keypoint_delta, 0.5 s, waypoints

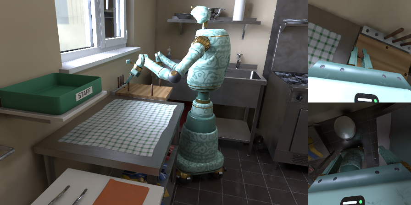R 57 513 2185, 0 100 0, 26 0 97, 110. L -191 427 1645, -57 82 6, 10 -1 100, 13. Base. Camera 1413, 1 34 94, 100 -3 0

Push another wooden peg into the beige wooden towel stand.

R500500500 L508504494499500485502500510 B500500500
